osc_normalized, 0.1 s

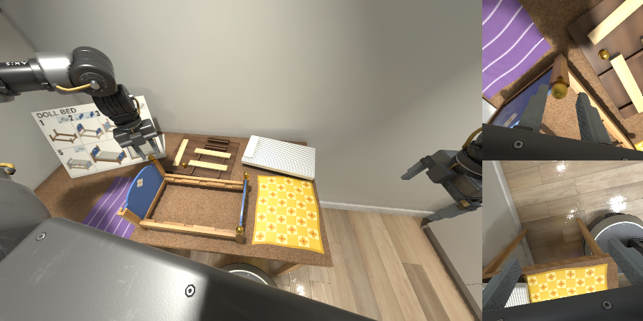R 450 -396 243, 0 0 -100, -98 -18 0, 110. L 422 447 200, -1 -2 -100, 72 -70 1, 36. Base. Camera 125 20 638, 62 16 -77, 26 -97 0

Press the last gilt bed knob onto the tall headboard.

[0.000, 0.000, 0.000, 0.000, 0.000, 0.000, -1.00, 0.036, -0.015, 0.011, -0.049, 0.011, 0.097, 0.35, 0.000, 0.000, 0.000]
